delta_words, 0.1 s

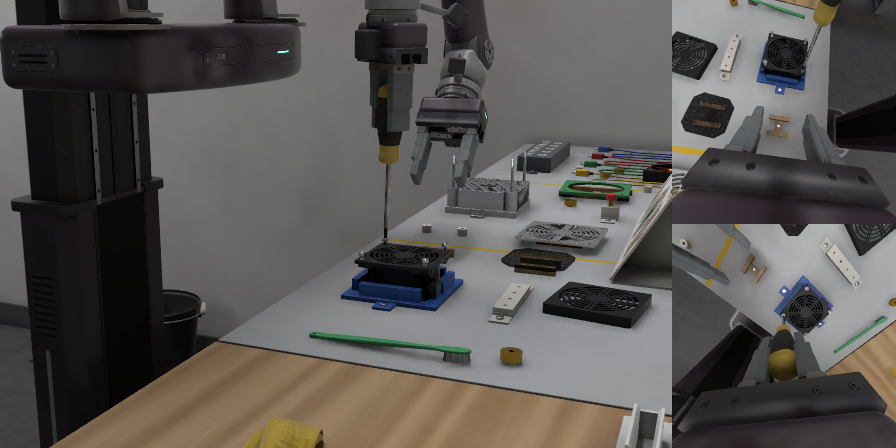R 70 129 1124, 0 100 0, 46 1 -89, 30. L 148 221 1239, -26 74 -62, -92 1 40, 55. Base. Camera 1163, 0 23 97, 100 0 0

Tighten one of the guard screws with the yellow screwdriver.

R up 7 ccw 3 close 30 L right 0 B500500500
